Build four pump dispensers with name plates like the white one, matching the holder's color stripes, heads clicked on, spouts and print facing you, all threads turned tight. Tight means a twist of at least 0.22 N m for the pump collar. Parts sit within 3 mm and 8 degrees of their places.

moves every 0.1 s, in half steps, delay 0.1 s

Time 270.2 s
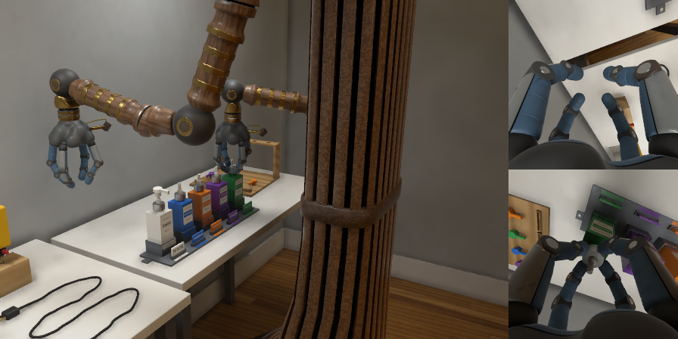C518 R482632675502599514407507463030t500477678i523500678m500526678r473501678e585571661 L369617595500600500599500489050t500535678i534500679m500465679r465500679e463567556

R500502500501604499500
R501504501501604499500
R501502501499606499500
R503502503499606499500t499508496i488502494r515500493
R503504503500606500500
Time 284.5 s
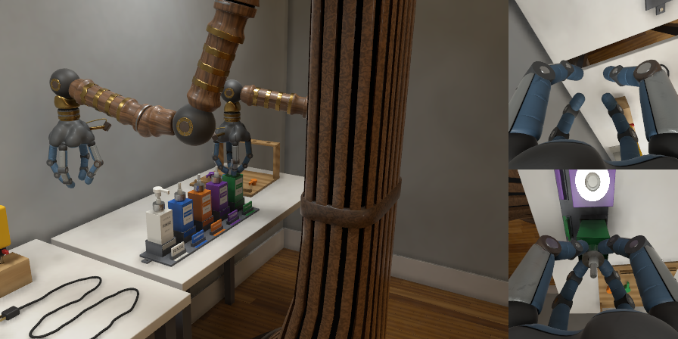C518 R482635675500600500497500600029t500476679i524500678m501524679r475501679e584571653 L369617595500600500599500489050t500535678i534500679m500465679r465500679e463567556

R503498500500596500500
R503498500500586500500t500512494m497484493r517497492
R503500500500570500500i486504493m493484492r515494492
R503498500500546500500i486508494m490485493r516491492
R503498500500520500500i487511494m488485493r516489492
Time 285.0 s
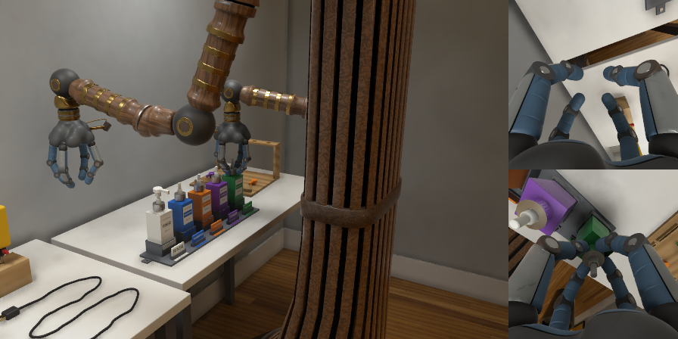C518 R482635675500600500563500578028t500476679i524495678m507524678r476504678e582571648 L369617595500600501599500489050t500535678i534500679m500465679r465500679e463567556

R503500500500506500500
hold
Ri486510493m489484492r515490492
Rt500506497i493504497m496492496r508496496
R503498500500500500500t500501500i500499500m501500500r500501500
R503498500500496500500t500499500i501499500m501501500r499501500
R503496500500496500500t500498500i501500500m500501500r498500500
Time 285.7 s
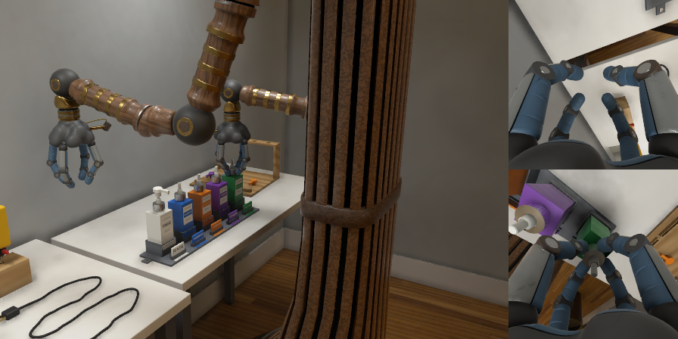C518 R482635675500600500562500578032t500474680i527496679m505526679r475504679e582571648 L369617595500600501599500489050t500535678i534500679m500465679r465500679e463567556

R503482500t500498499i501500499m499502499
R501460499t500498499i502500499m500502499r497500499
R501442499t500494500i506502500m498507500r494499500
R501434501i505503501m497506500r494498500
R501442516500502500500r496497501
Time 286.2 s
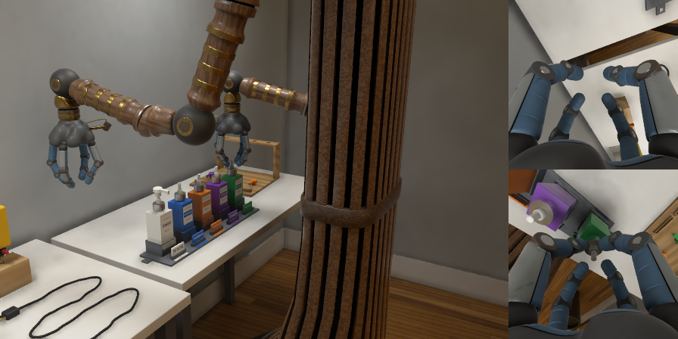C518 R482623676500600500562500579044t500468679i531498678m502531679r470502678e581571649 L369617595500600501599500489050t500535678i534500679m500465679r465500679e463567556

R496460540500508500500i501502501
R492488568500514500500m499501500
R489520593499518499500
R487542606499522499500r499500500
R487552606500524500500
